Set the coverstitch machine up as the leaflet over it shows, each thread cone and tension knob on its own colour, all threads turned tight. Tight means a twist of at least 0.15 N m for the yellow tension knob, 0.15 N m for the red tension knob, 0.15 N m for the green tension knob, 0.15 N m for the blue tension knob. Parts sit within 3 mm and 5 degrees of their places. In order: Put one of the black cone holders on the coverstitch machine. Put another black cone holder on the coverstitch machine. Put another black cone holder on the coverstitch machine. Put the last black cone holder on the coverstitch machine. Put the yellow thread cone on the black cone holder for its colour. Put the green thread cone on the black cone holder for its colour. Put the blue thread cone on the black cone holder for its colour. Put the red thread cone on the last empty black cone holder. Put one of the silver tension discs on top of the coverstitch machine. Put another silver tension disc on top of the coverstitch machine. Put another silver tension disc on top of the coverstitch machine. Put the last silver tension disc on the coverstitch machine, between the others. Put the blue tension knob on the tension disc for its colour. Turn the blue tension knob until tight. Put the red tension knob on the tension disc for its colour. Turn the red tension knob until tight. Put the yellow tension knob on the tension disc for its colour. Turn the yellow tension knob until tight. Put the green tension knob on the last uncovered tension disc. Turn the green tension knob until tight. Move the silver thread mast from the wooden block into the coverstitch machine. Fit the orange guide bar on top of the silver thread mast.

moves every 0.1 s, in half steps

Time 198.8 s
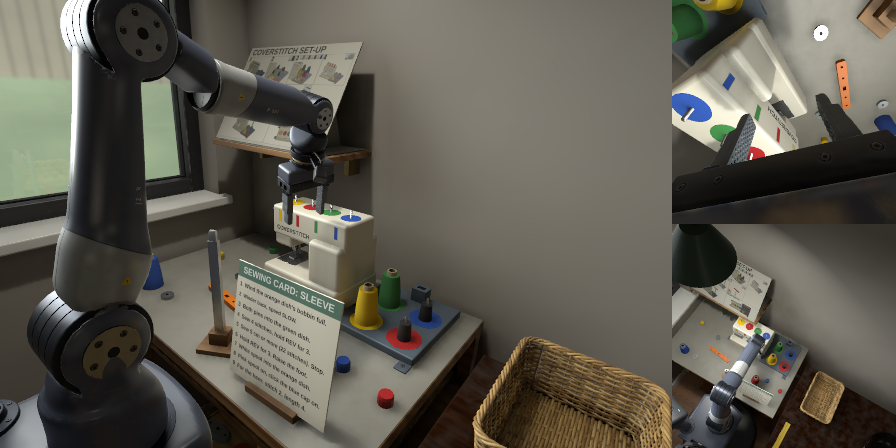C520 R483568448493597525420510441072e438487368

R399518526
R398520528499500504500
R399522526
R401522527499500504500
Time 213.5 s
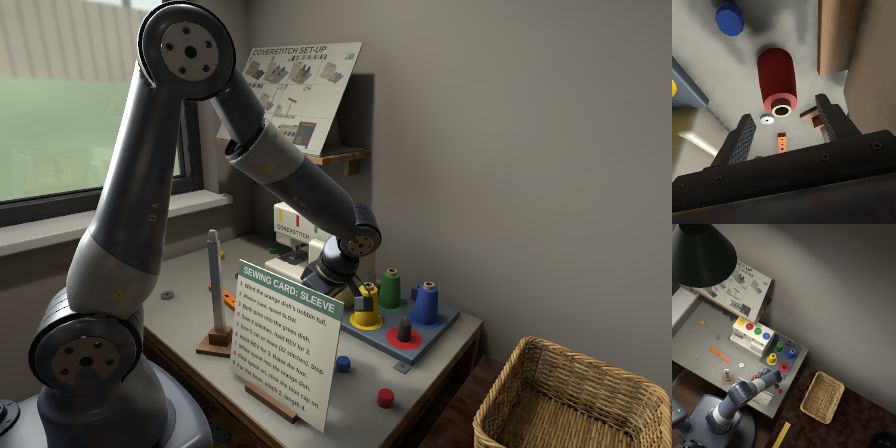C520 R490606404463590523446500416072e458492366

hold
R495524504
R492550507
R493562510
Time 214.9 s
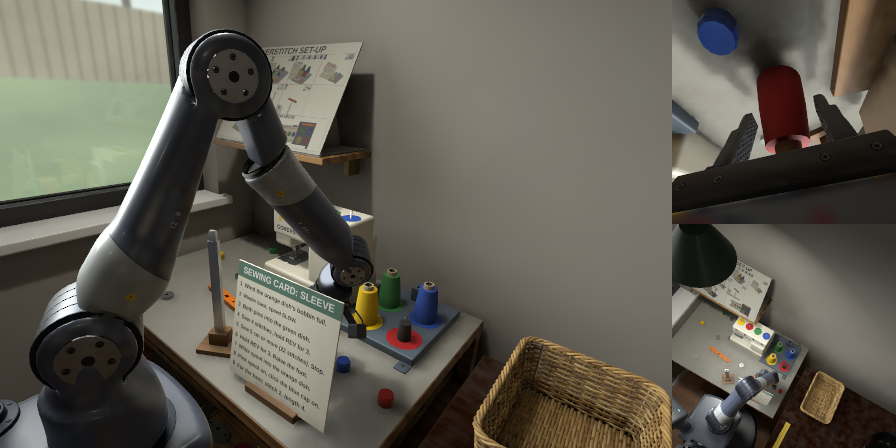C520 R488621406463590523446500416063e467497371

hold
hold
hold
R501496498
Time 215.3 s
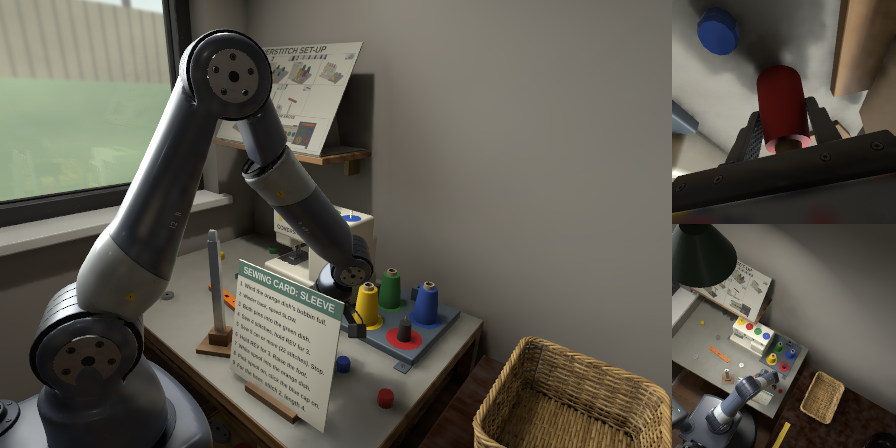C520 R488621406463590523446500416049e467497371

R505476496
R514454498
R532440504500502500500
R553440510502504501500
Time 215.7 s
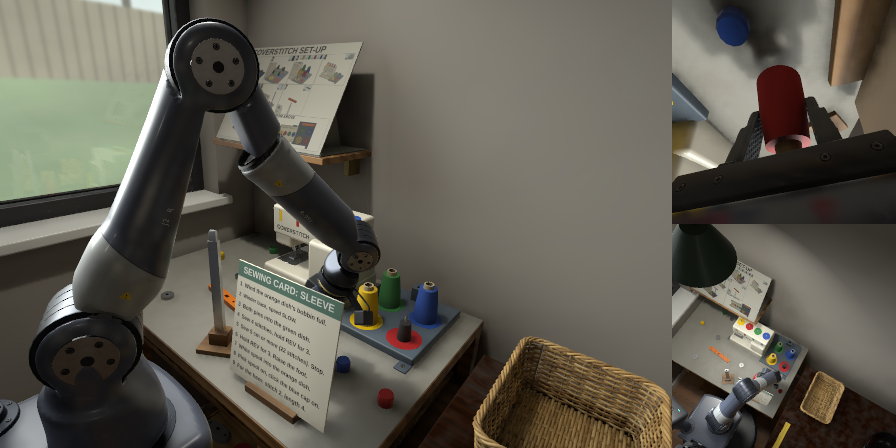C520 R492613407463590524446500416049e463495369

R571444516500506500500
R584450522500506500500
R589456525500506500500
R590462527500506500500
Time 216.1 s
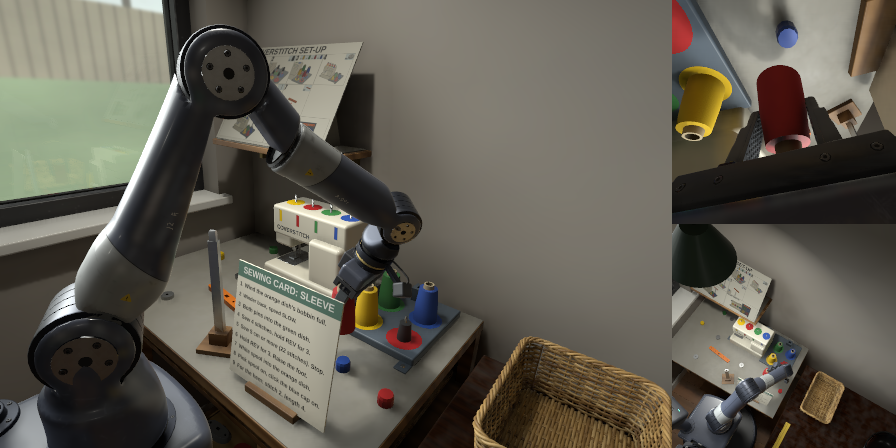C520 R509601411464590525442500418049e468497369

R592464528500508500500
R592468528500508500500
R590474527501506498500
R585484525501506498500
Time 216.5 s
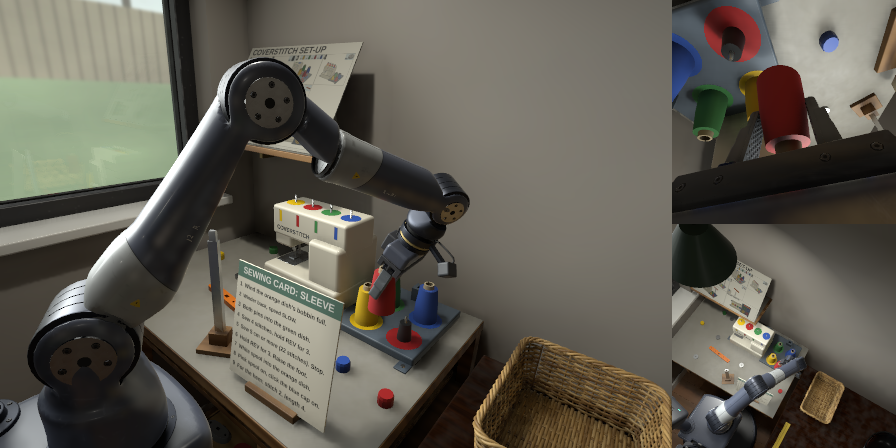C520 R530595418465590527438499421049e479505373

R567498518500506500500
R546514513
R527528508501502498500
R512534504
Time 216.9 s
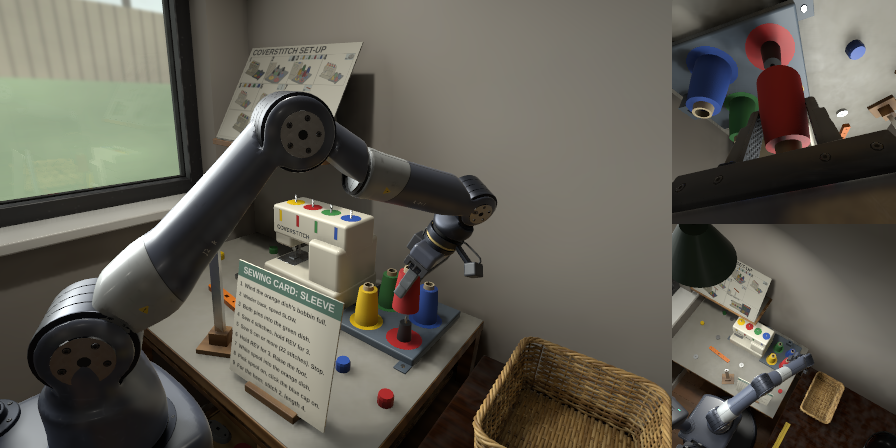C520 R541597421466590527436499423049e487513375

R504522501
hold
hold
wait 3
R496498499
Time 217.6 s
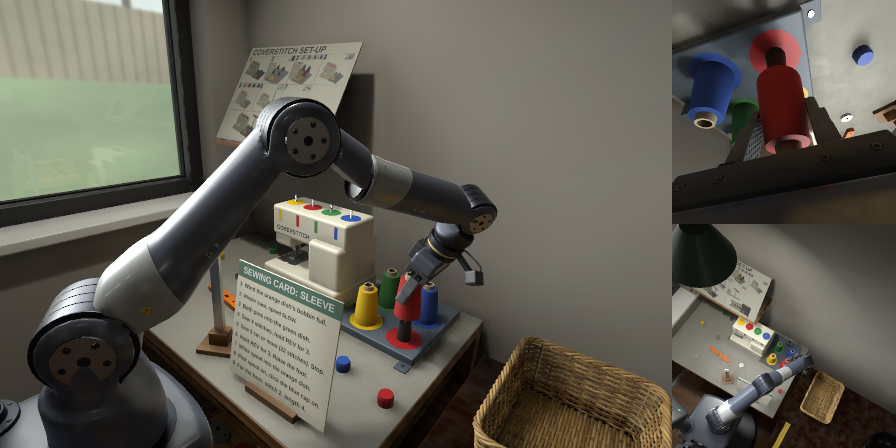C520 R542601421466590528436500423049e488515376

hold
R497496498
hold
hold
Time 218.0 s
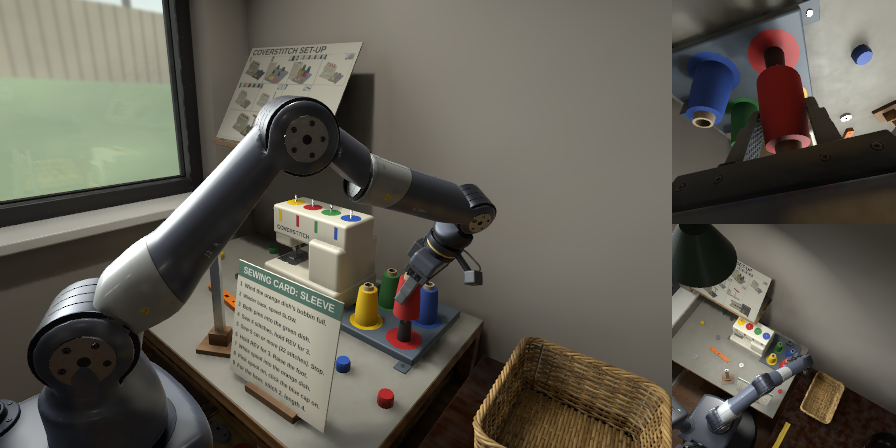C520 R541600421466590528436500423049e488514376

hold
R500510500
R500522500
R498530499
R498534499
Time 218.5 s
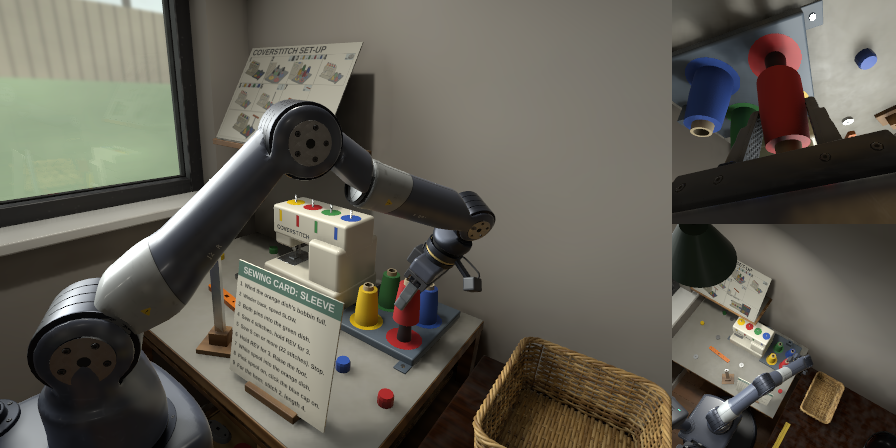C520 R541604421466590528436500423049e489516376

R498536499
R498536499
R498534499
R500530500
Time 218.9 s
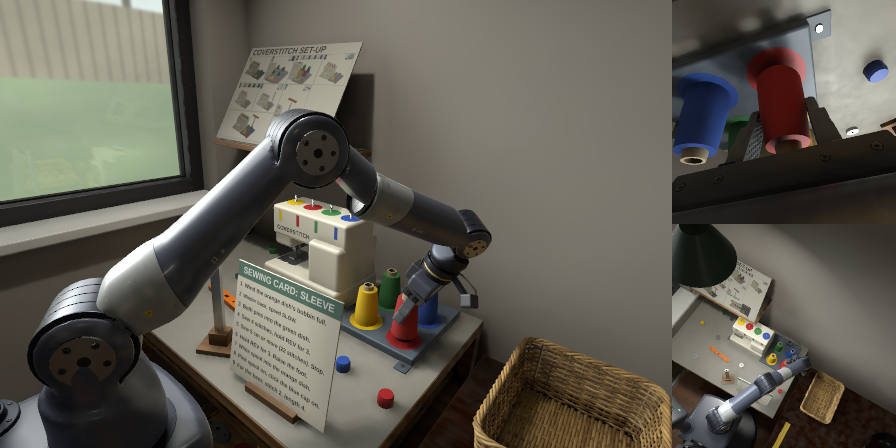C520 R541612421466590528436500423049e492519377

R498520499
R498512499
hold
hold
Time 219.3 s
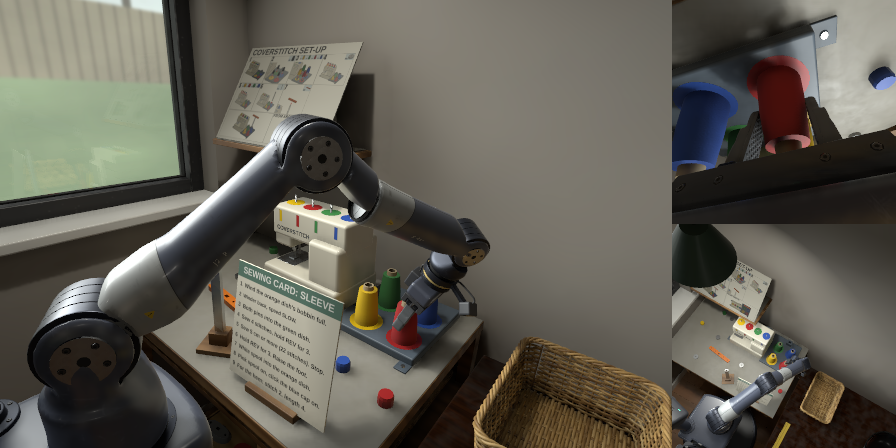C520 R541616421466590528436500423049e493520377

R498500499500500500523
hold
hold
hold
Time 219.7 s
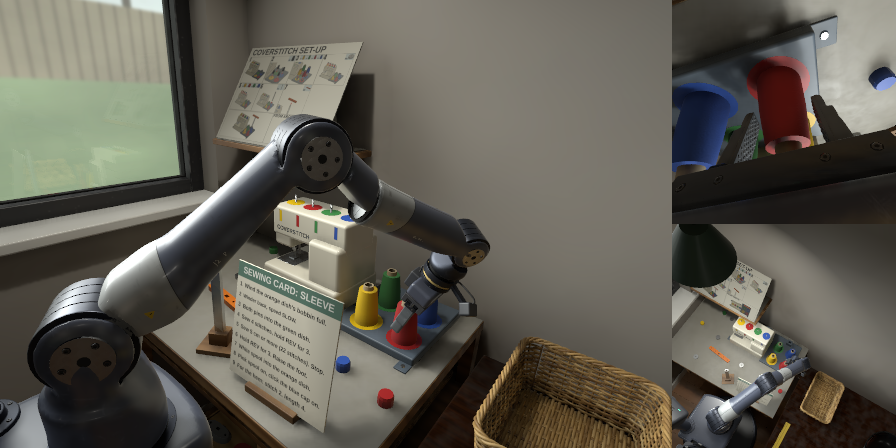C520 R541616421466590528436500423062e493520378

hold
hold
R498494499
R501472496
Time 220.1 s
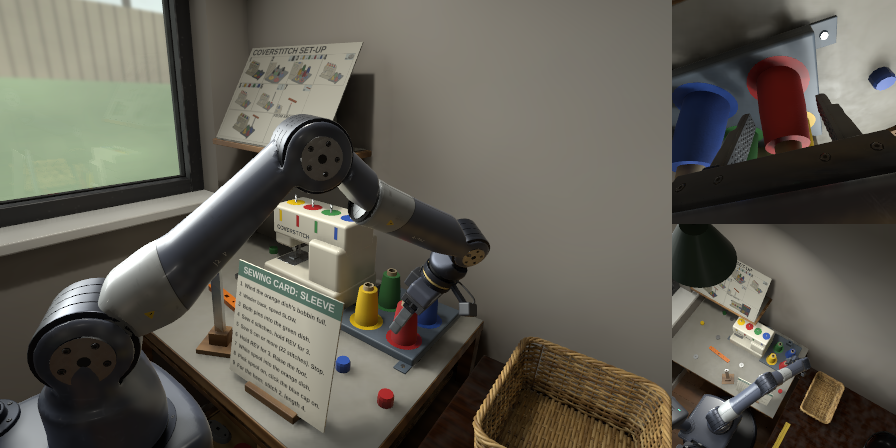C520 R541616421466590528436500423072e493520377

R505450494
R501438496
R494436501503498500500
R481444505
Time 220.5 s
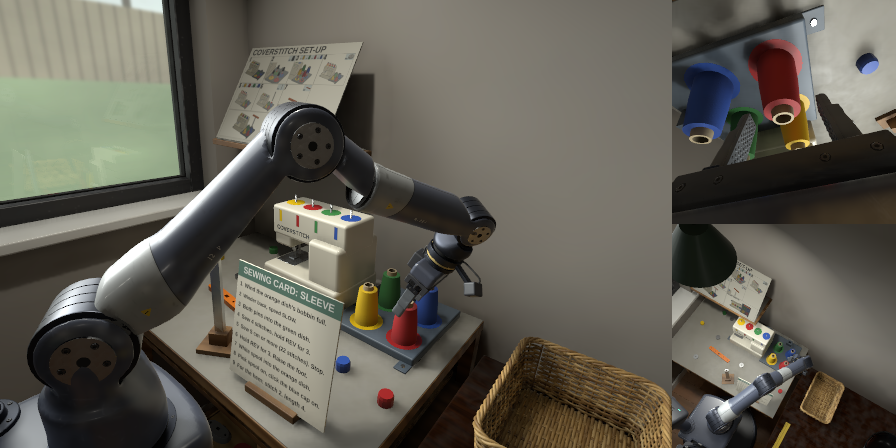C520 R542604421466590528436500423072e489516376

R465454509504498501500
R441466510506496502500
R423478509506496502500
R405486508505496504500
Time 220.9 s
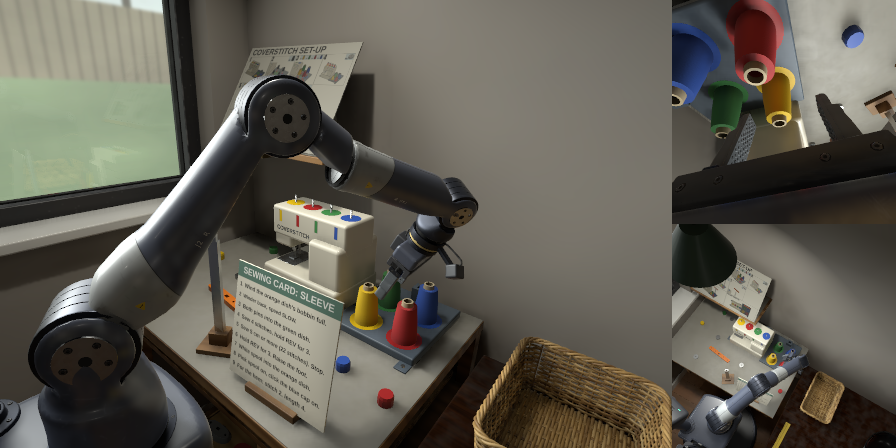C520 R530597423465588531438503422072e480507374

R400496506505498504500
R397504506505498506500
R397512509504498508500
R402520513502500507500
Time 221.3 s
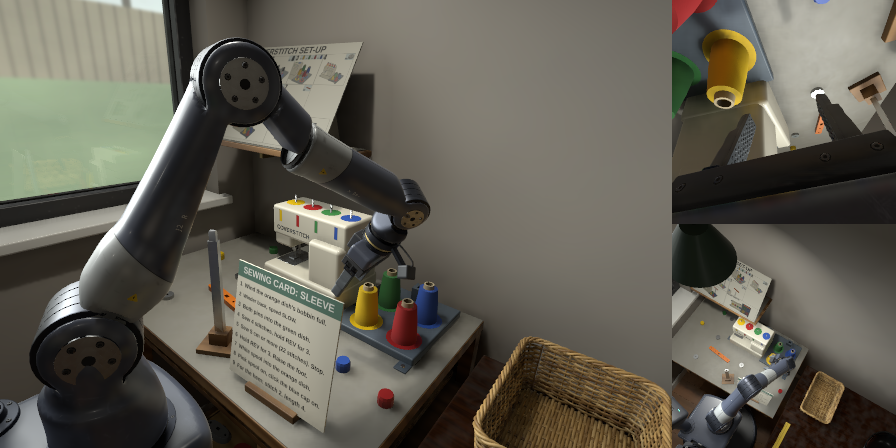C520 R508598425461586533439503421072e468499373

R404526517502502507500
R406534521502502507500
R410538524501502506500
R414544527502502504500
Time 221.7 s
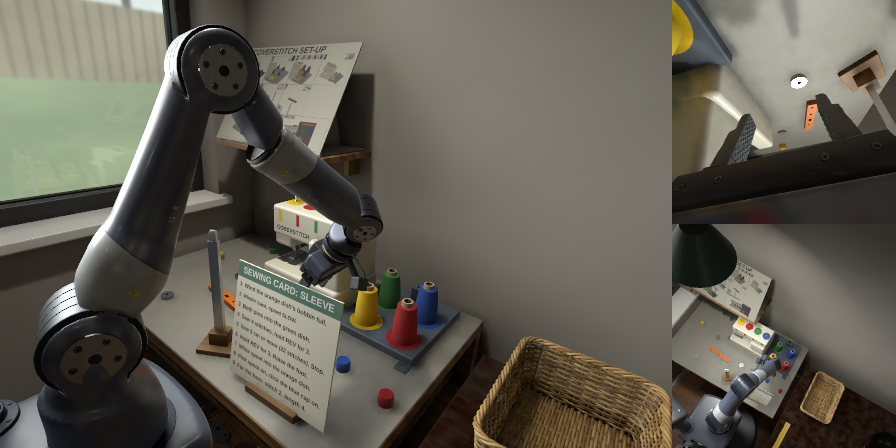C520 R487605429458584535438501422072e462496375

R419550526504504505500
R430556522
R445558519500502503500
R463554515
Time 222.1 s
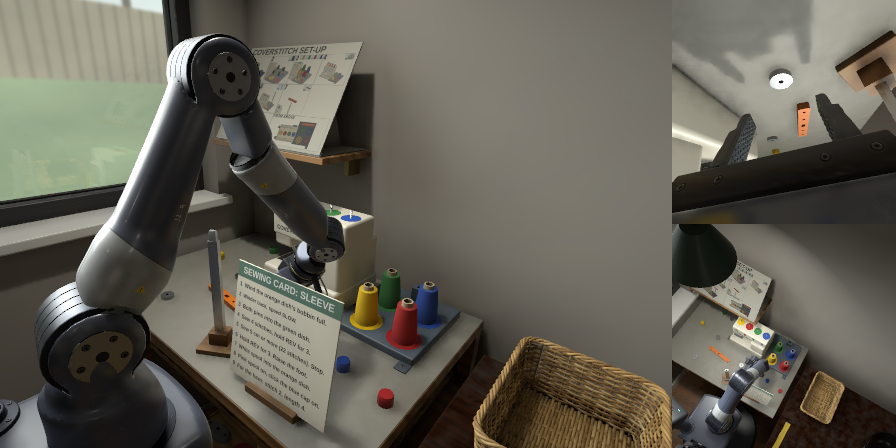C520 R472617434456582536436500423072e461498382

R481548508
R493528502
hold
hold
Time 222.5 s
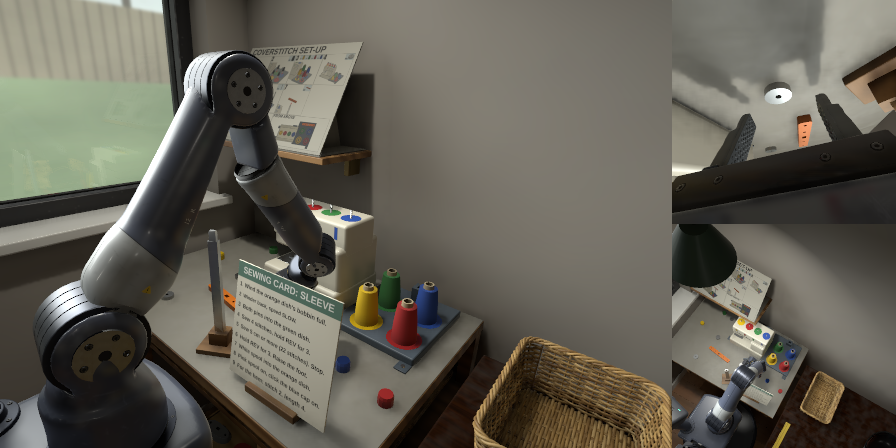C520 R469624436456582536436500423072e464501386

hold
hold
hold
R503498500
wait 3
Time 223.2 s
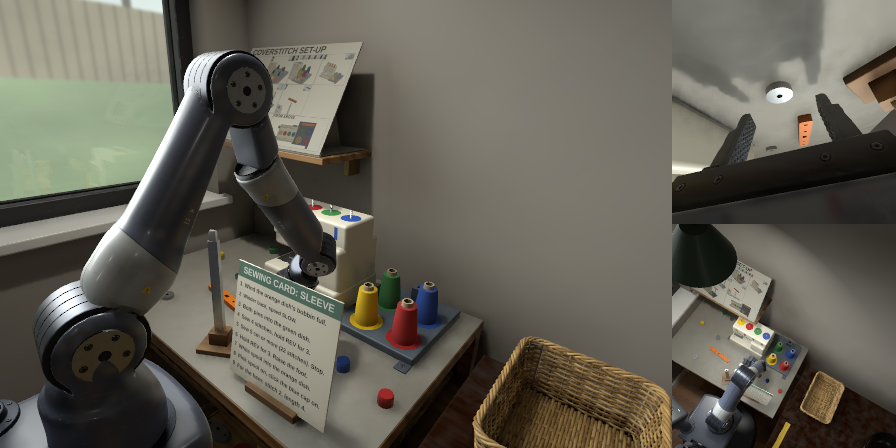C520 R470624436456582536436500423072e464501386

R496516502502500501476
R495532506
R496528505500500500500
R498514503
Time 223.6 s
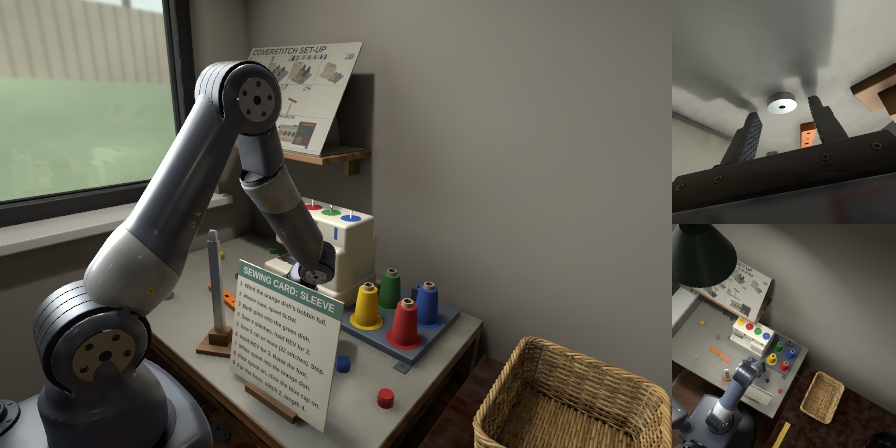C520 R469628437456582537436500423052e467504389

hold
R498500499
hold
hold
R501500498500500500479
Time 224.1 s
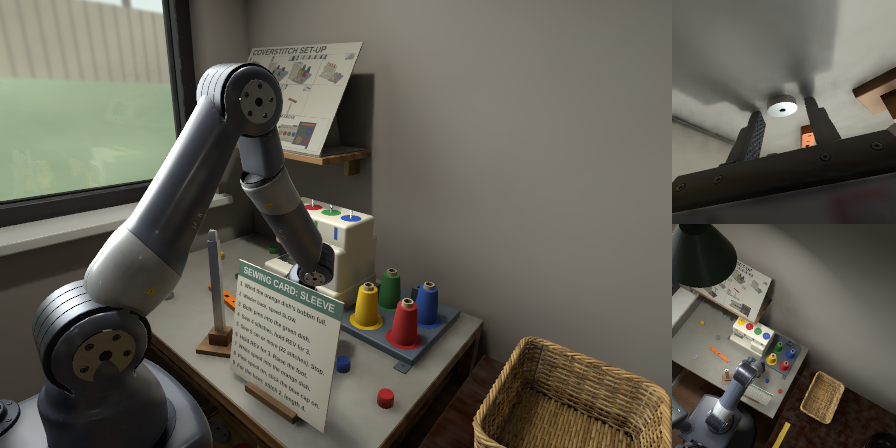C520 R469629437456582537436500423047e467504390

hold
hold
R498498499
hold
hold
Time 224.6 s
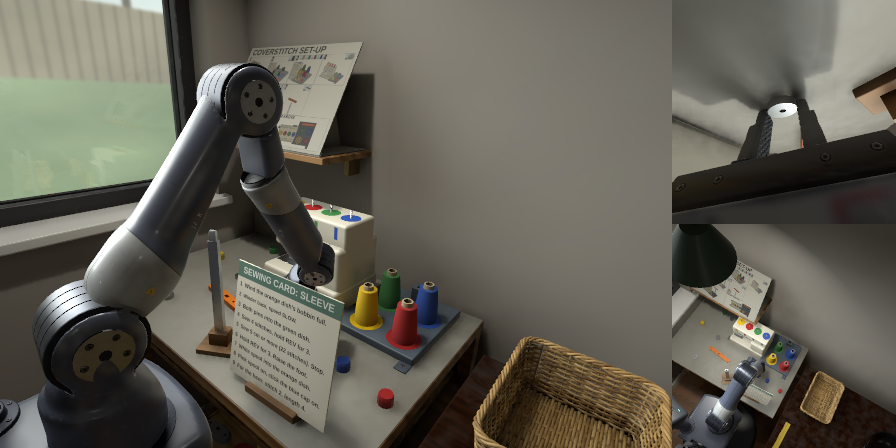C520 R469629437456582537436500423031e467505390

R501494498
R505472496
R508444496
R514416501
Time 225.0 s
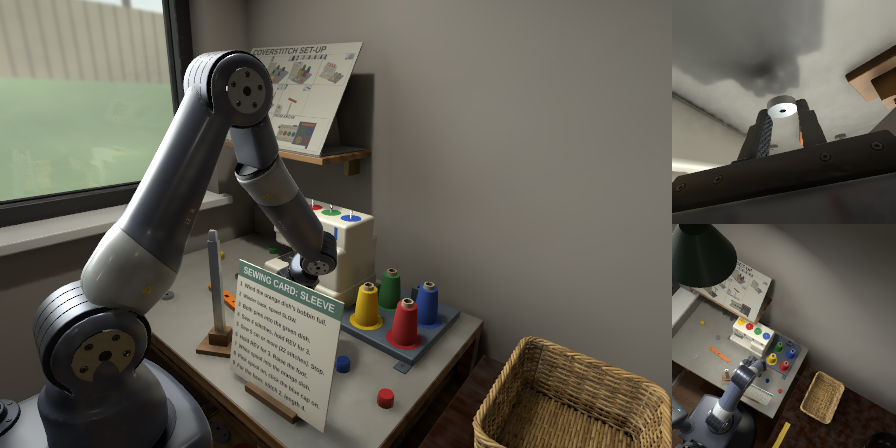C520 R470621437456582537436500424031e464501386

R518400509502500501500
R521396516500498503500
R521398521
R522396527500498503500
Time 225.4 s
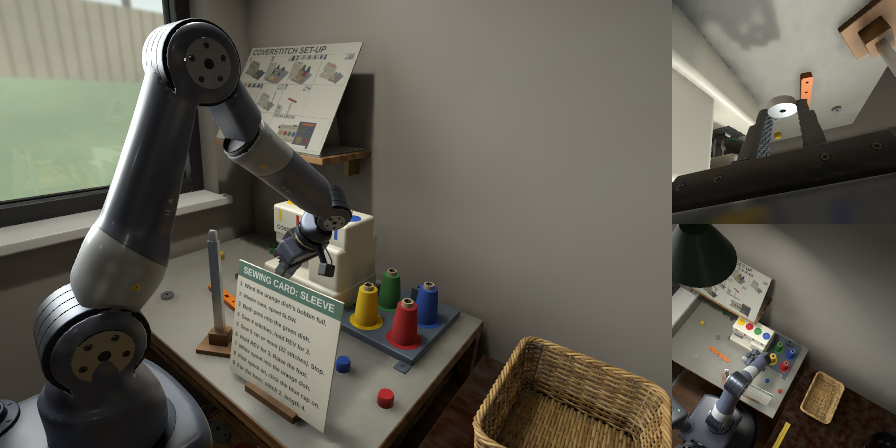C520 R475598441455581536436499423031e455494378

R522396527
R525400530
R527400534
R530408540499500502500
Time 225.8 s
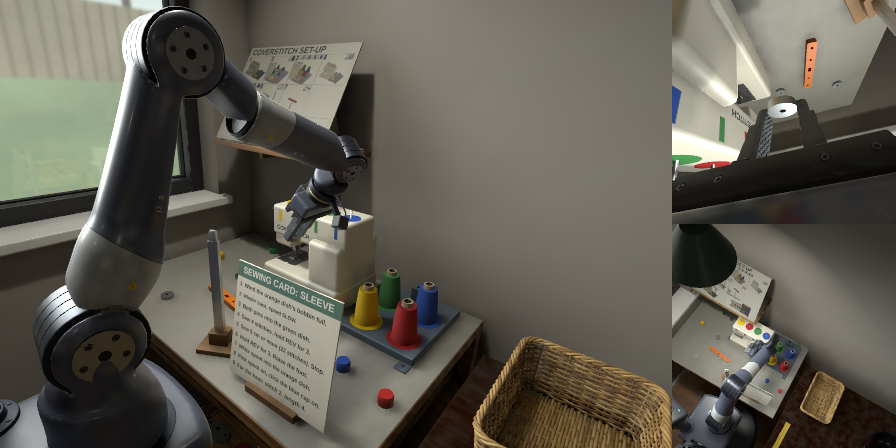C520 R481576448454581536437499423031e451492374

R536412548
R545424557
R552436563501500498500
R556452565501502498500
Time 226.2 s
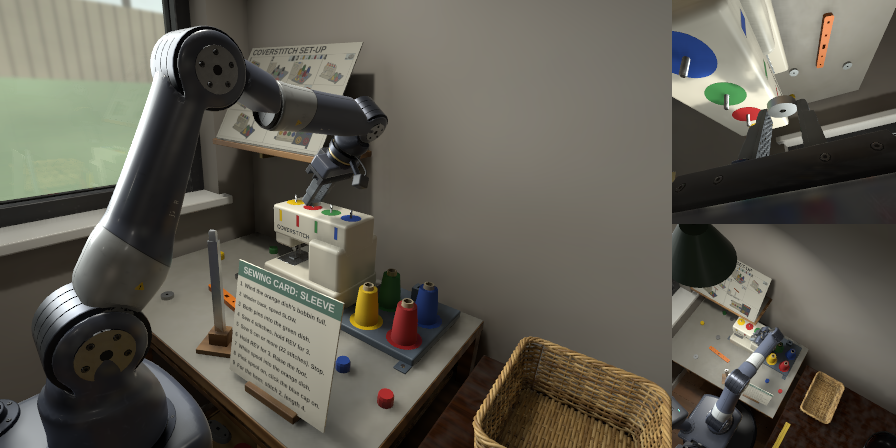C520 R491560461454582535437499422031e456495381

R551468562501502498500
R539488550501502498500
R529508535
R515524519
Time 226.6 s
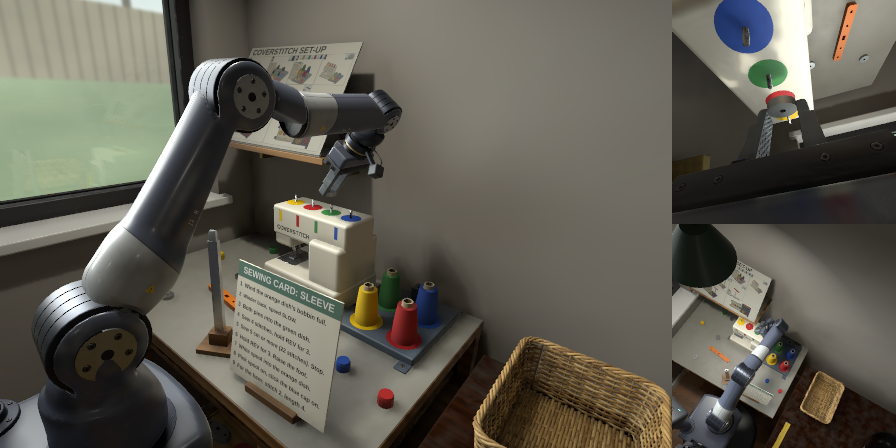C520 R499560471455582536436499423031e465503389

R508530509501502498500
R503520502
hold
hold
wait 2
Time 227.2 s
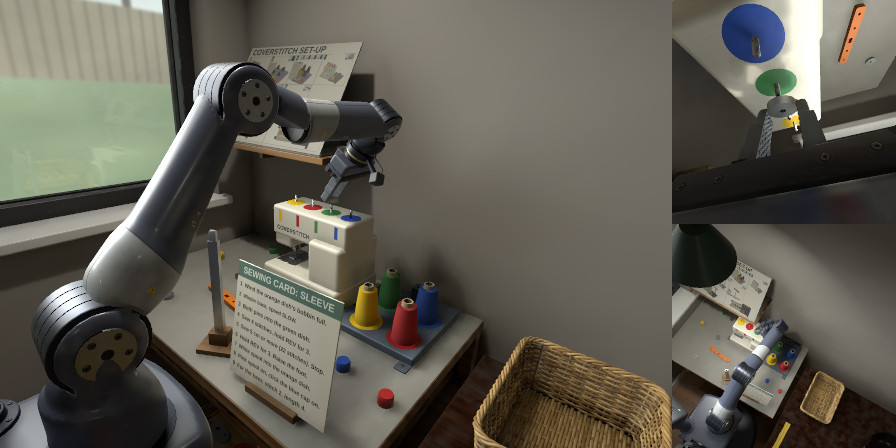C520 R500563472456582537435500424031e466504391

hold
R498498496
hold
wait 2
R499504502
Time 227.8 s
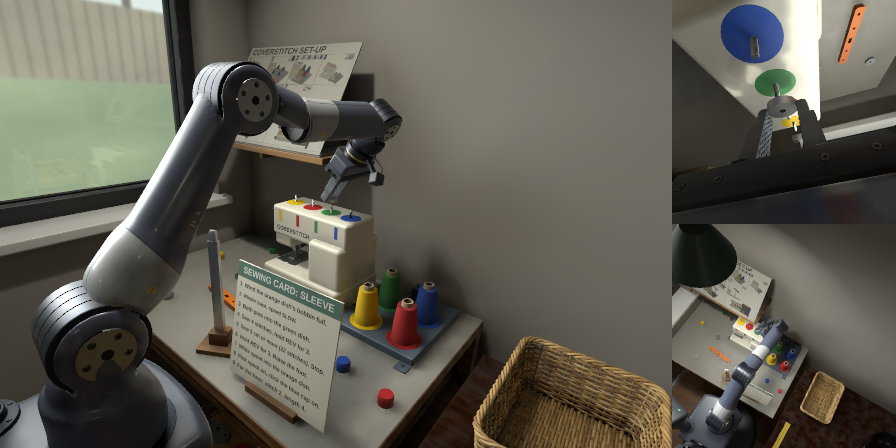C520 R500563472456582537435500424031e465504390

R499510504503500500500
R500512503
R500512500
R500514497
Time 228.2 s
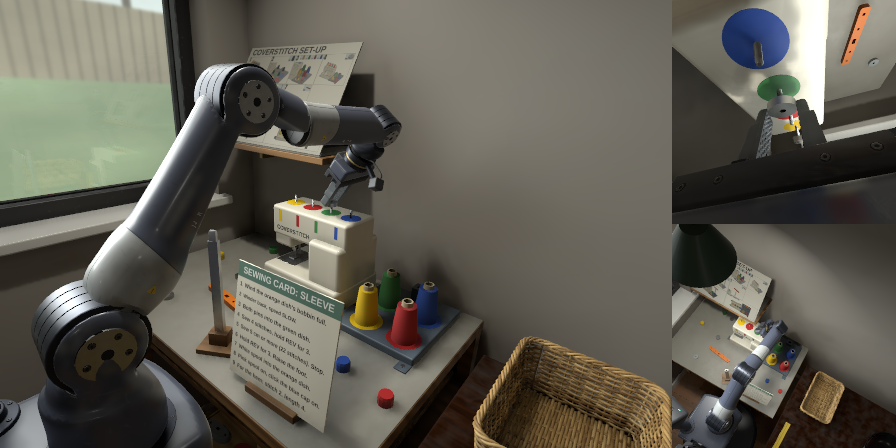C520 R500566473456582538435500424031e466505391

R500516497
R500516497
R498516499
R498510499
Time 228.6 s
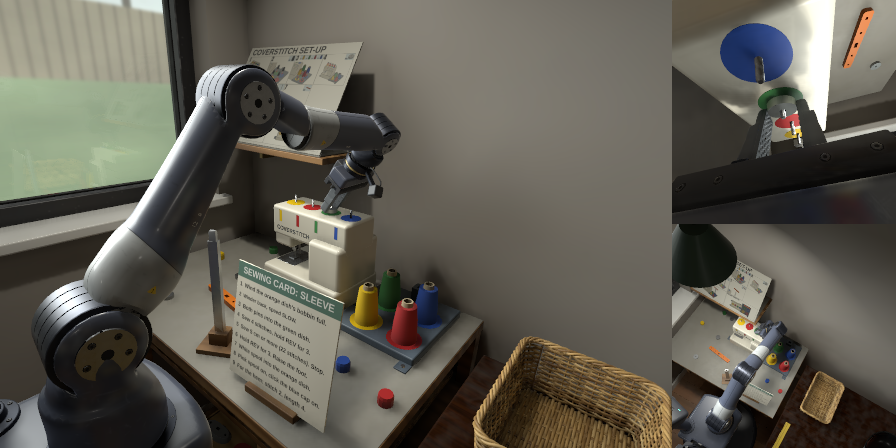C520 R499570473456582537435500424031e466505391

R500504497
hold
R500500497
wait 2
R498500499500500500517
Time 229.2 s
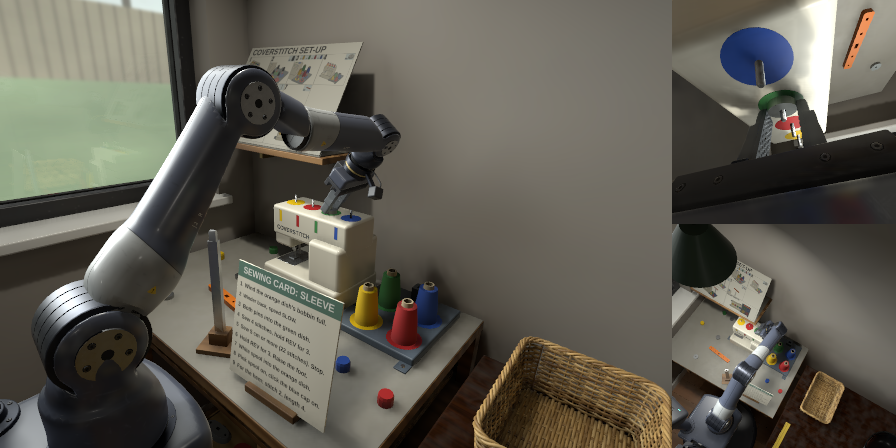C520 R500571473456582538435500424031e466505391

hold
hold
hold
R502488494
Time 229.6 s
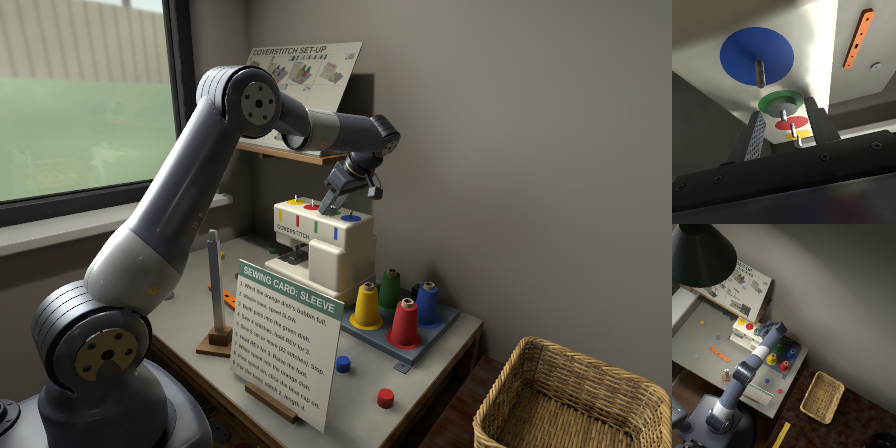C520 R500571473456582537435500424048e466505391

R504470488
R503458482
R497458480500502497500
R485466473499504494500
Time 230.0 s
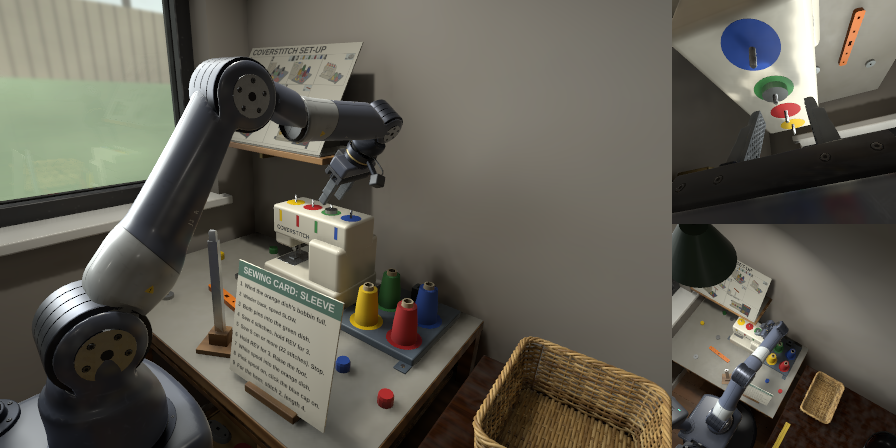C520 R500563469458582538435501424048e465503389

R470478464499504494500
R453492456498504493500
R434506452497506490500
R421520459495506486500
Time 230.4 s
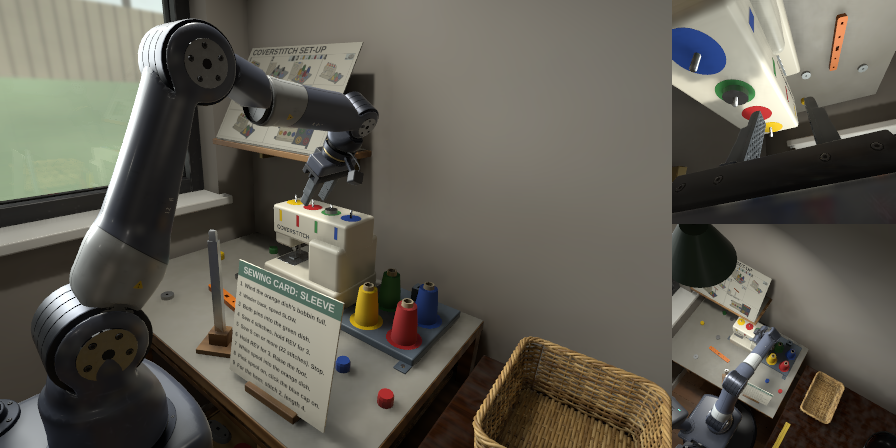C520 R488562460465585538432504427048e453494379

R416530471494504485500
R417542489491500485500
R417550507488496486500
R420554522487496485500
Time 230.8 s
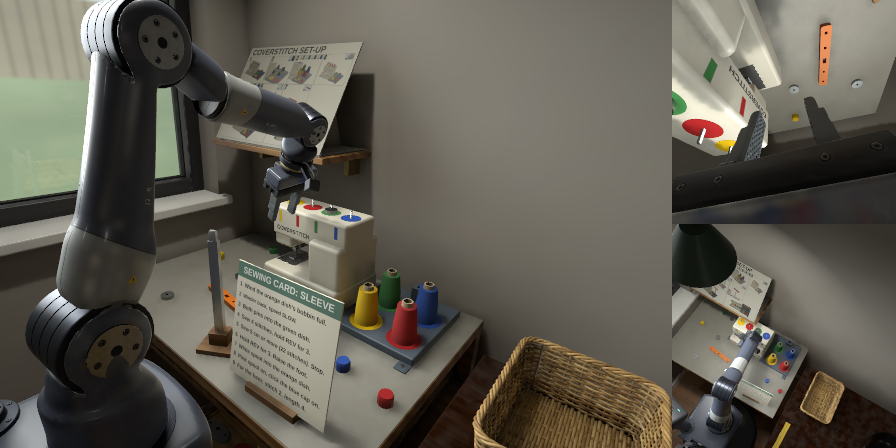C520 R469572459475592531433507426048e441489374

R424556530487494485500
R426560534487494485500
R430562539487494485500
R431562543487492485500
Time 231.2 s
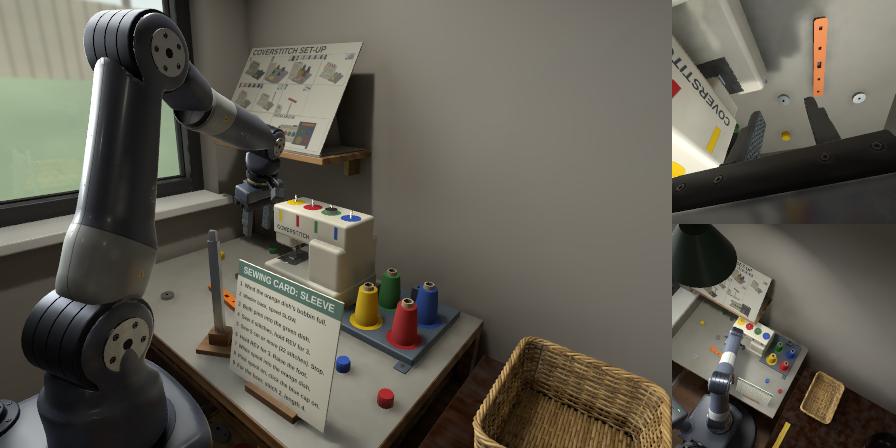C520 R453586467485597520437506422048e437491382

R436562547488492486500
R444562550487494487500
R450566555487494487500
R459570560487492490500
